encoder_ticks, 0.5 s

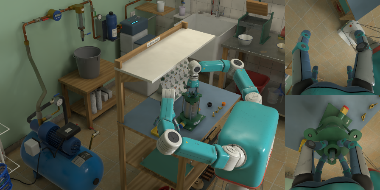R joints 89 76 -68 101 -76 96 68, 459 -332 222, 0 1 -100, -93 37 0, 35, tips 0 -24 122, 23 0 122, 0 24 123, -24 0 123. L joints 106 59 -67 101 -65 102 -20, 417 179 312, 0 0 -100, 0 -100 0, 126, tips 0 73 123, 73 0 123, 0 -73 123, -73 0 123. Torso joints 391. Base. Camera -156 1532 1486, 39 -74 -55, -88 -47 0
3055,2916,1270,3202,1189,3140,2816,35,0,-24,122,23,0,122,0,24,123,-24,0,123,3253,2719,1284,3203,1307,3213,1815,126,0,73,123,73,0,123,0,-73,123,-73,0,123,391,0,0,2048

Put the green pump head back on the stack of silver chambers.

3045,2917,1268,3209,1182,3130,2819,20,0,0,108,-12,4,98,-1,-13,100,11,4,101,3252,2720,1284,3205,1307,3213,1816,126,0,73,123,73,0,123,0,-73,123,-73,0,123,391,0,0,2048
